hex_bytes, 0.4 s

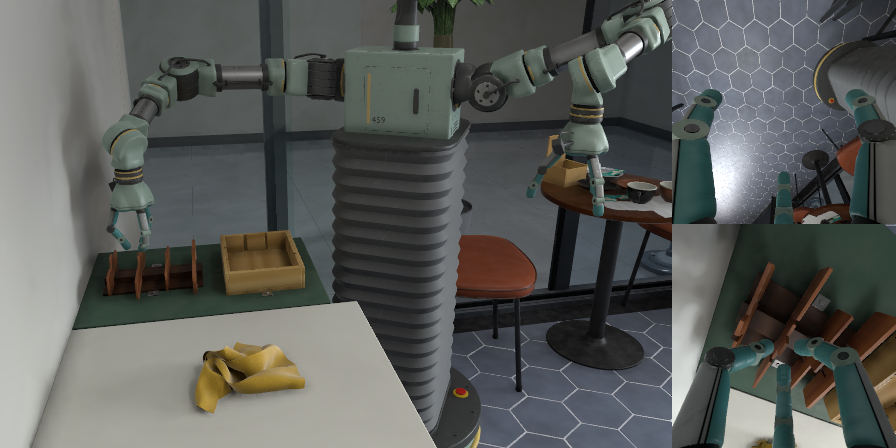R -460 545 1329, 0 100 0, 98 0 22, 28, tips 0 -22 147, 19 11 146, -19 11 146. L 475 378 1173, 0 100 0, -95 0 33, 142, tips 0 82 147, 71 -41 147, -71 -41 147. Base. Camera 641, 0 35 94, 100 0 0

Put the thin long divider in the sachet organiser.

7FC8097F8800800800CE1800800800800800800800800800800800800800800800000800800800800800800800800800800800800
